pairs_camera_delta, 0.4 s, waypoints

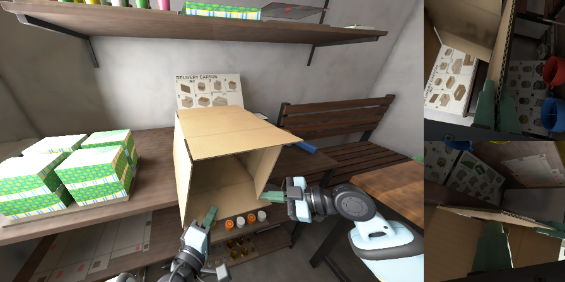R 169 180 461, -80 17 58, -26 77 -58, 0. L 6 219 438, 42 -45 79, 0 87 49, 3. Base. Head -15 29. Camera 405, 0 -87 -49

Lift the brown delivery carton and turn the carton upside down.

R: position x=-55 y=-21 z=+19 rotation rx=+0.1 ry=-0.2 rz=+0.1 | L: position x=+1 y=+1 z=+0 rotation rx=-0.6 ry=+0.2 rz=+0.1 grip=-3 | base forward=+0 left=+0 turn_left=+0.0
